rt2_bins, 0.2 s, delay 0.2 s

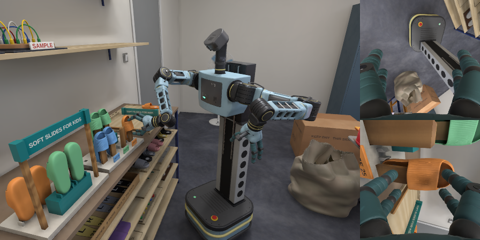R 564 -121 127, 63 -74 -26, 19 -17 97, 67, tips 18 -42 131, 19 41 131, -19 41 131, -19 -41 131. L 243 414 137, -14 -37 -92, 6 -93 36, 112, tips 19 66 131, 19 -66 131, -19 -66 131, -19 66 131. Base. Camera 895 975 594, -47 -80 -37, -86 51 -2

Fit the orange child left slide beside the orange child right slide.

0 111 118 155 162 116 115 102 128 128 128 128 128 128 128 128 128 128 128 128 128 128 128 128 128 128 0 128 128 128 128 128 128 128 128 128 128 128 128 128 128 128
